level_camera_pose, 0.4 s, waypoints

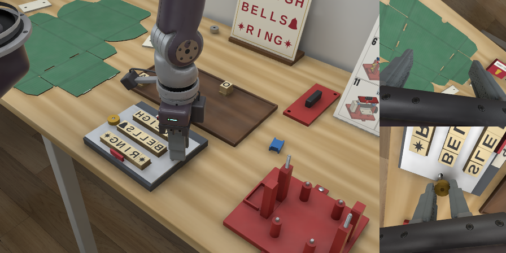R -25 544 558, -1 100 -1, 17 1 99, 24. L -502 344 932, 0 100 0, -95 0 30, 94. Base. Camera 1396, -1 66 75, 100 1 0
R494636390499600499517501599024 L374586483500600500405500530094 B500500500

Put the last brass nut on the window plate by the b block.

R493636389499600499517501599000
